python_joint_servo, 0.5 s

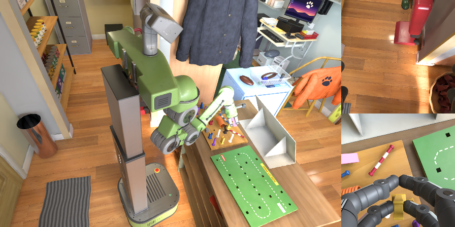R joints -13 -27 80 70 118 128 -103, 522 -165 197, 38 -18 -91, -45 -89 -1, 0, tips 18 -5 146, 18 8 146, -18 12 147, -18 -12 147. L joints 84 -14 85 67 128 140 -147, 138 679 314, 8 49 -87, 99 -17 0, 126, tips 18 74 147, 18 -74 147, -18 -74 147, -18 74 147. Torso joints 745. Base. Camera -280 -704 1093, 38 61 -70, 88 -47 6
right.servo_j([-0.221, -0.475, 1.398, 1.223, 2.066, 2.243, -1.794])
right.gripper.move(0.000)
right.move_thumb(0.018, -0.005, 0.146)
right.move_index(0.018, 0.008, 0.146)
right.move_middle(-0.018, 0.012, 0.147)
right.move_ring(-0.018, -0.012, 0.147)
left.servo_j([1.470, -0.246, 1.490, 1.174, 2.242, 2.438, -2.560])
left.gripper.move(0.126)
left.move_thumb(0.018, 0.074, 0.147)
left.move_index(0.018, -0.074, 0.147)
left.move_middle(-0.018, -0.074, 0.147)
left.move_ring(-0.018, 0.074, 0.147)
torso.move(0.745)
base.move(0.000, 0.000, 0.000)

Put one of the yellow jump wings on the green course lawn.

right.servo_j([0.051, -0.442, 1.329, 1.213, 2.067, 2.203, -1.710])
right.move_thumb(0.018, -0.002, 0.145)
right.move_index(0.018, 0.004, 0.145)
right.move_middle(-0.018, 0.006, 0.144)
right.move_ring(-0.018, -0.006, 0.144)
left.servo_j([1.470, -0.245, 1.489, 1.173, 2.242, 2.437, -2.559])
